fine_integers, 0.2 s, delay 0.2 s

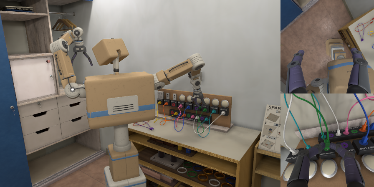R 134 -698 195, 18 -32 -93, 93 36 5, 7, tips 0 -12 145, 0 12 146. L 333 198 588, 15 -1 -99, 0 -100 1, 126, tips 0 75 146, 0 -74 147. Base. Camera -1372 265 741, 93 -28 -23, -30 -95 -5
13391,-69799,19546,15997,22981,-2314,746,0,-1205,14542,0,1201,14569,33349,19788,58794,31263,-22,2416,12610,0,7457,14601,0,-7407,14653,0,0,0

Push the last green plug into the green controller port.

13377,-69874,19510,16003,22979,-2300,0,0,-40,14019,0,-444,13836,33328,19685,58813,31265,-23,2437,12610,0,7458,14600,0,-7410,14652,5966,3653,2
